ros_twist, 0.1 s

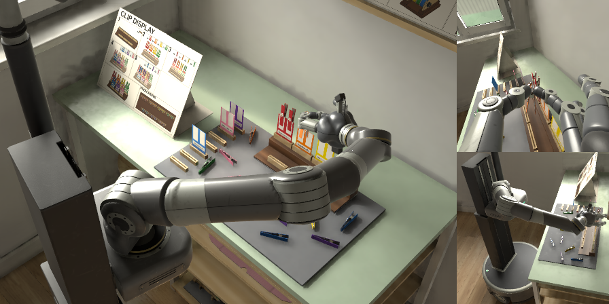R 664 124 244, 6 93 -35, 97 -14 -20, 2, tips 0 -15 175, 30 95 176, 0 11 176, -30 96 176. Base. Camera -231 -852 1361, 38 61 -69, 84 -54 0

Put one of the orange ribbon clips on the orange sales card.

twist: {linear: {x: 0.079, y: 0.100, z: -0.009}, angular: {x: 0.57, y: -0.39, z: 0.03}}
gripper: {position: 0.000}
thumb: {thumb_x: 0.000, thumb_y: 0.000, thumb_z: 0.000}
index: {index_x: 0.000, index_y: 0.000, index_z: 0.000}
middle: {middle_x: 0.000, middle_y: 0.000, middle_z: 0.000}
ring: {ring_x: 0.000, ring_y: 0.000, ring_z: 0.000}
cmd_vel: {linear: {x: 0.000, y: 0.000}, angular: {z: 0.00}}
